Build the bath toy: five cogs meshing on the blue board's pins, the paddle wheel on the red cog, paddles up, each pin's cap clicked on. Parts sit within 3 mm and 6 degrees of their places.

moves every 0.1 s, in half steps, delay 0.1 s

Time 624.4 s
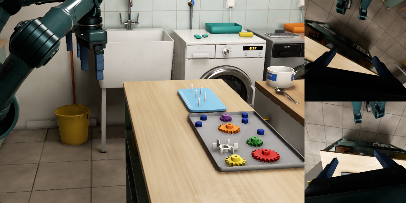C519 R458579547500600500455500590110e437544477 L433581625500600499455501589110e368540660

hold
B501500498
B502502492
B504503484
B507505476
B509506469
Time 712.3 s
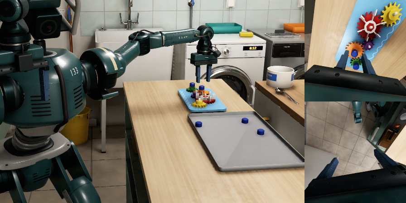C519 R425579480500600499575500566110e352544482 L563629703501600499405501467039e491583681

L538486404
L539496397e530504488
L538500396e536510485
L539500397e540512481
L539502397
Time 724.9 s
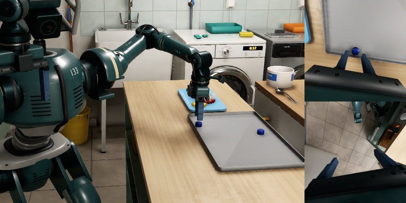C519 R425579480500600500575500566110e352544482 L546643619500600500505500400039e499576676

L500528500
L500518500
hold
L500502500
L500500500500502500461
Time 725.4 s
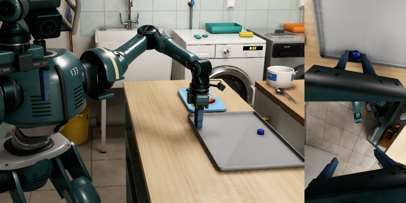C519 R425579480500600500575500566110e352544482 L546647619500600500505500400039e499576675

hold
hold
hold
hold
hold
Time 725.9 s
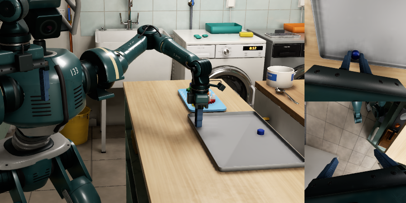C519 R425579480500600500575500566110e352544482 L546647619500600500504500400024e499576675

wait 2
L500472500
L501444501e490502507
L504432513500502500500
L508432528500504500500
L513442557500506500500
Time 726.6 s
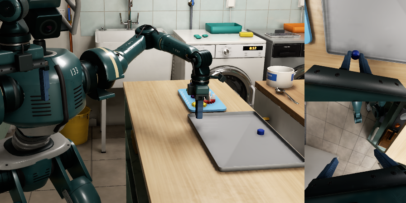C519 R425579479500600500575500566110e352544482 L546636621500600500503500400024e496575677

L519458582500508500500
L523476595500508500500
L524490599501508501500e466500514
L523496601501508501500e474506511
L523500601501508499500
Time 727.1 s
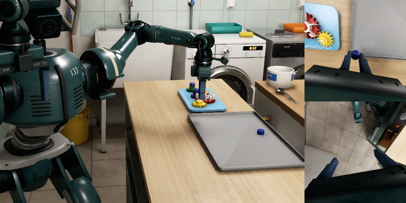C519 R425580479500600500575500566110e352544482 L552627645499600499495499400024e486573681

L524500602501508499500
L524502602503508500500
L524506599501510501500
L523512595500510500500
L517520581501506499500e508518503
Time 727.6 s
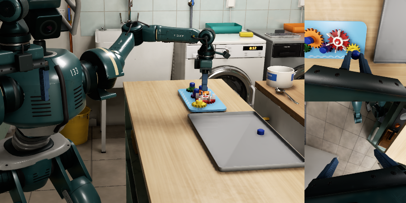C519 R425579479500600500575500566110e352544482 L558628673499600499487499401024e485575682

L515526561501506499500
L509528535
L505524514
L501512504
L500504500
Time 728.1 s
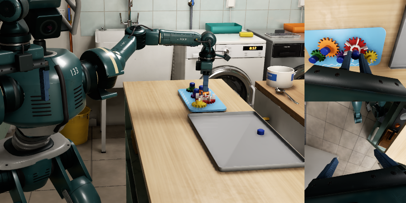C519 R425579480500600500575500566110e352544482 L561635685500600499483499401024e487578682

hold
L499500499500502500500
hold
L500500500
hold
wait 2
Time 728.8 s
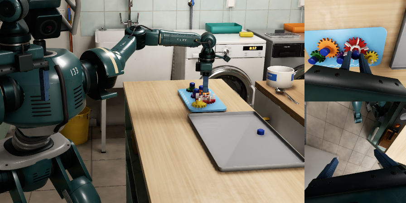C519 R425579480500600500575500566110e352544482 L561635685500600499483499402024e486578682

L500504500
L500508500
L501510499
L501510499
L500510500
L500510500
